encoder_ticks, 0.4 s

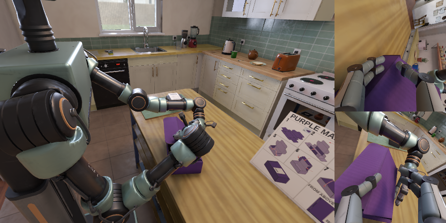R joints 9 1 121 57 -95 14, 479 -50 1050, 28 82 -50, 90 -5 43, 40, tips 0 -28 145, 12 29 147, -12 28 147. L joints 47 -13 39 48 -97 65, 559 -76 933, -29 -79 -53, -43 -39 82, 24, tips 0 21 146, 12 -20 147, -12 -21 147. Torso joints 753. Base. Camera 205 -537 1473, 30 80 -52, 94 -34 3
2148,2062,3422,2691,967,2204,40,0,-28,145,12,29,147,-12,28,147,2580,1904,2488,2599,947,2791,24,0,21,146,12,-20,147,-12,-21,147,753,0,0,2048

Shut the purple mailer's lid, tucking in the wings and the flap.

2130,2065,3438,2689,965,2258,58,0,-38,145,12,38,147,-12,38,147,2574,1904,2496,2598,939,2800,21,0,21,146,12,-20,147,-12,-14,145,752,0,0,2048
